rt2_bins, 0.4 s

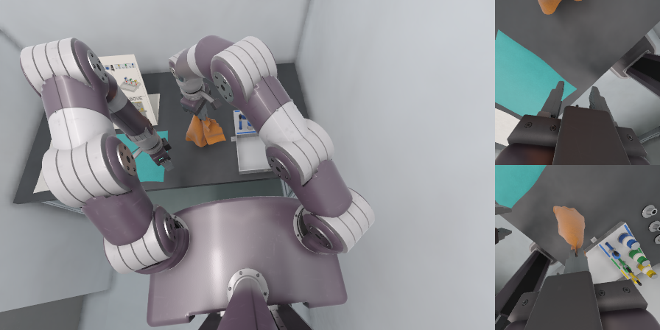R 486 107 227, 5 -2 -100, 86 -51 5, 2. L 375 269 113, 1 -1 -100, -87 -49 0, 50. Base. Head -6 66. Camera 2 -4 854, 40 -4 -91, -10 -100 0

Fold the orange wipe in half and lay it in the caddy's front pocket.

0 151 129 133 124 105 170 255 128 128 128 128 128 128 118 128 128 128 128 128
